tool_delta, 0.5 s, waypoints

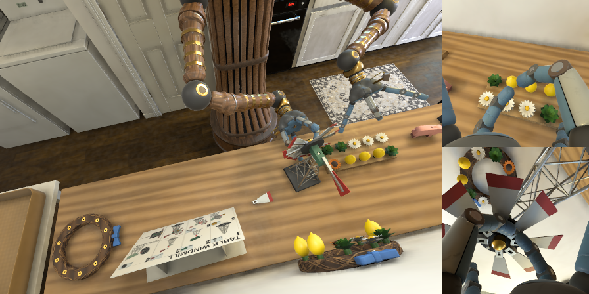R 289 756 379, 32 -4 -95, 95 -5 32, 7, tips 0 -13 163, 134 0 165, 0 14 163, -133 0 168. L 593 745 489, 39 38 -83, -52 -65 -55, 13, tips 0 16 163, 146 0 158, 0 -16 163, -146 0 158. Base. Camera 1754, -8 88 46, 100 9 0

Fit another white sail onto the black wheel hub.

R500498499500500495493t500505496i500500500m501492495r500500500 L500500500500500500501t500499500i500500500r500500500 B500500500
